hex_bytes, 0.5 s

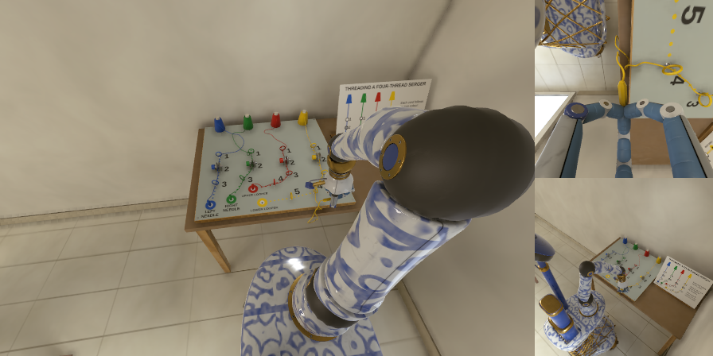R 241 578 369, 20 98 3, 38 -10 92, 0, tips 0 -7 133, 7 4 134, -6 4 132. Base. Head -6 51. Camera 1426, 0 78 62, 100 0 0

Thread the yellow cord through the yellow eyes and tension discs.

98090482977F6EA86AFFF800800800800800800800800800800800800800800
